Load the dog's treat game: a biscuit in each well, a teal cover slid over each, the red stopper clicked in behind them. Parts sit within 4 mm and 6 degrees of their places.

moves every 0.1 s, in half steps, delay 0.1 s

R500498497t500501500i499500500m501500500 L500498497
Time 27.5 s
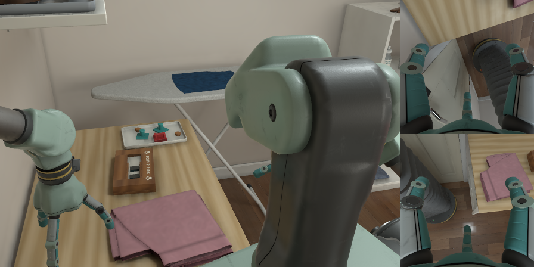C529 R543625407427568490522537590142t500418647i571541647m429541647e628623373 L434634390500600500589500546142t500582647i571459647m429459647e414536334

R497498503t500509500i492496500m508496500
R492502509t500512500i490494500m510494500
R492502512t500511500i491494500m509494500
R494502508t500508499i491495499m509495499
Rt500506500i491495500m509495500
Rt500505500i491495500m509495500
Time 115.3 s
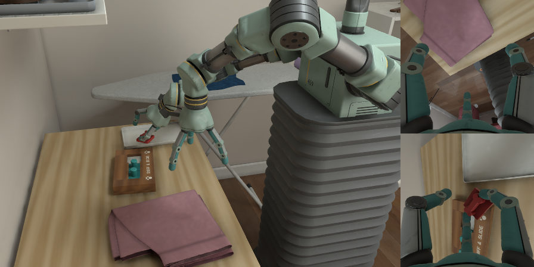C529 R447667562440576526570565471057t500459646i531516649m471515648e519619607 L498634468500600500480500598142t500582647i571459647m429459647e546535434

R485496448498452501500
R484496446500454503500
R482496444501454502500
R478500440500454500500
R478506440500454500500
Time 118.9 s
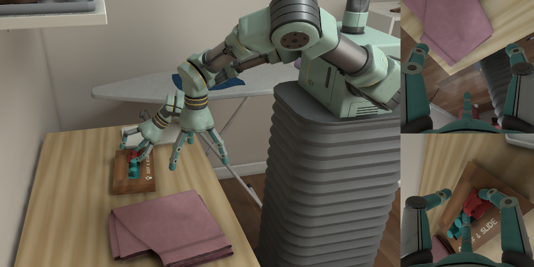C529 R439677542434575492574567510056t500459646i530515648m470514648e518621603 L498634468500600500480500598142t500582647i571459647m429459647e546535434

Ri498500500m503500500
Ri500501500m500501500
Rt500498500i501501500m499501500
Rt500497500i502502500m498502500
Rt500499500
Rt500503500i502502500
R504492499t500505500i503502500
R507484499
R508476501i503503501
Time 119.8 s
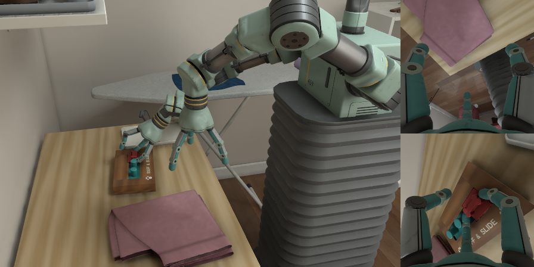C529 R439677542434575492574567510058t500460646i531515648m468516648e518622603 L498634468500600500480500598142t500582647i571459647m429459647e546535434

R508470501i503503500m498502499
R508474501i501502500
Ri501501499
Rm498502499
Ri500501499m500502499
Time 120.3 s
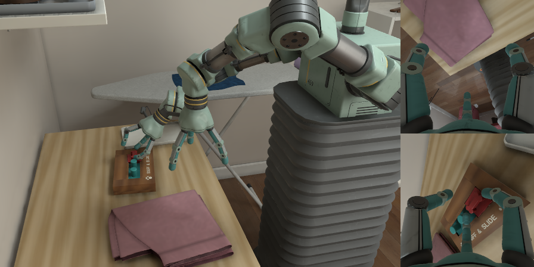C529 R440673542434575492574567510062t500461646i535519648m466518647e518620605 L498634468500600500480500598142t500582647i571459647m429459647e546535434

Ri499500499
hold
Rm501500500
hold
R503496497
hold
R503494497
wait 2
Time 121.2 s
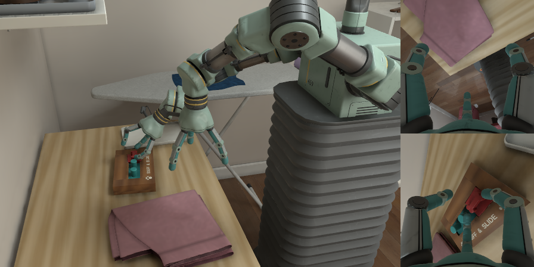C529 R440673542434575492574567510061t500461646i534519647m467519647e518620604 L498634468500600500480500598142t500582647i571459647m429459647e546535434

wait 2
Rt500507502i496499502m503498502
Rt500530503i490497506m508495506
Rt500550496i484495508m513492508
Rt500561481i484495506m517490505
Rt500541483i486495502m511493503
